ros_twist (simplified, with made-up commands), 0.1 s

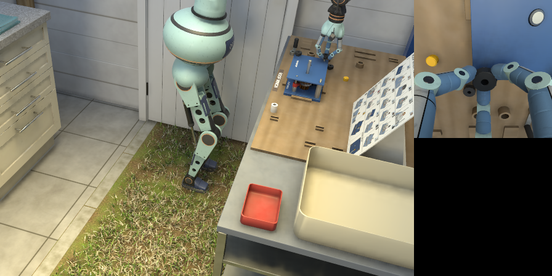R 525 -145 959, -1 -1 -100, -87 50 0, 21, tips 0 -17 146, 17 10 146, -16 10 146. Base. Camera 460 -1946 1755, -18 79 -59, 96 27 8

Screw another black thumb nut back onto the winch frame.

twist: {linear: {x: -0.001, y: -0.001, z: -0.020}, angular: {x: 0.00, y: 0.00, z: 0.00}}
gripper: {position: 0.006}
thumb: {thumb_x: 0.000, thumb_y: 0.000, thumb_z: 0.000}
index: {index_x: 0.000, index_y: 0.000, index_z: 0.000}
middle: {middle_x: 0.000, middle_y: 0.000, middle_z: 0.000}
cmd_vel: {linear: {x: 0.000, y: 0.000}, angular: {z: 0.00}}
